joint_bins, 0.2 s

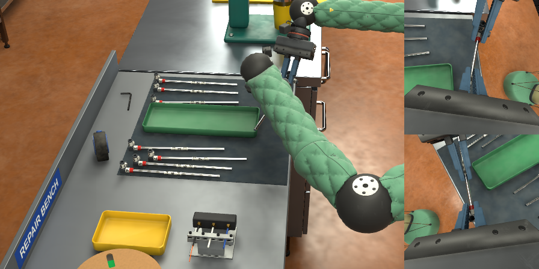R joints 78 -14 -67 42 -82 80 -66, 864 417 979, -28 56 -78, 89 45 0, 13. L joints 60 69 -57 92 -73 68 -48, 824 497 971, 28 -55 -79, -89 -46 1, 7. Torso joints 652. Camera -307 1536 1990, 66 -46 -60, -60 -80 -5

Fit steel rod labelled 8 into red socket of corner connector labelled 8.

128 128 128 128 128 128 128 1 128 129 128 129 129 128 127 0 128
